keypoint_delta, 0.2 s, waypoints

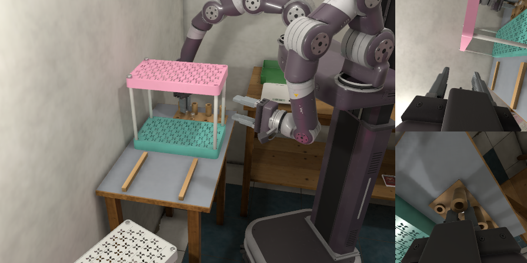R -63 786 1488, 0 100 0, 67 0 75, 17. L 121 530 1006, -83 -2 56, -2 100 1, 54. Base. Camera 819, 0 52 85, 100 1 0

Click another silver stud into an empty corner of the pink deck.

R499475500512500513490500487 L500500500
